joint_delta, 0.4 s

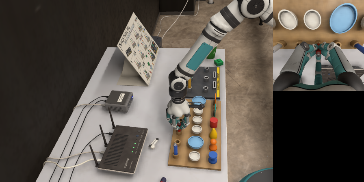R joints -12 46 99 0 35 -24, 591 119 66, 0 0 -100, 81 59 0, 12, tips 0 -14 146, 13 -4 146, 8 11 145, -8 11 146, -14 -4 145. Torso joints 822. Base. Camera 464 1168 1087, 22 -76 -61, -97 -20 -10

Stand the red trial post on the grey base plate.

R503472510500518497488t500511494i485505491m491488491r510487490l515505491 B500500500
